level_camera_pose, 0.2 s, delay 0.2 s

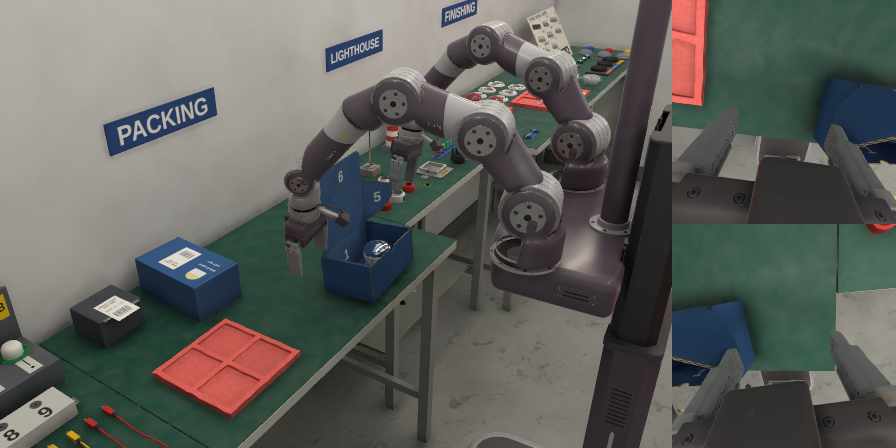R 160 731 1618, -17 98 -9, 51 16 84, 93. L -85 734 1223, 1 98 19, 52 -16 84, 93. Base. Camera 911, -2 47 88, 100 3 0
R540683655483598491551516584093 L479683556501598519552484584093 B500500500

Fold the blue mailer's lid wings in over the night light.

R542683642483598491551517584094 L491684560501598519552483584094
